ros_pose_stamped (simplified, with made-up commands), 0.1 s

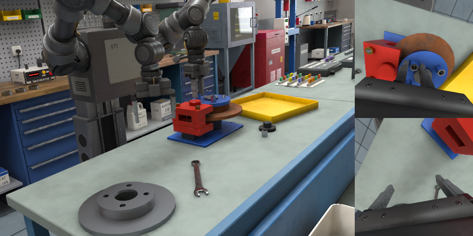R 419 -161 140, 0 -1 -100, 59 80 -1, 110. L 387 114 154, -1 0 -100, -2 100 0, 28. Base. Camera 1211 -940 459, -64 71 -29, 76 65 -7
right_pose: {position: {x: 0.4192, y: -0.1606, z: 0.1400}, orientation: {x: 0.312, y: 0.950, z: -0.003, w: 0.001}}
right_gripper: {position: 0.1100}
left_pose: {position: {x: 0.3870, y: 0.1137, z: 0.1545}, orientation: {x: 0.010, y: -1.000, z: 0.002, w: 0.003}}
left_gripper: {position: 0.0282}
base: {forward: 0.0000, left: 0.0000, turn_left: 0.000}

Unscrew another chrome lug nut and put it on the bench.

right_pose: {position: {x: 0.4193, y: -0.1606, z: 0.1401}, orientation: {x: 0.312, y: 0.950, z: -0.003, w: 0.001}}
left_pose: {position: {x: 0.3868, y: 0.1137, z: 0.1547}, orientation: {x: 0.007, y: -1.000, z: 0.001, w: 0.003}}
base: {forward: -0.0001, left: 0.0000, turn_left: 0.000}
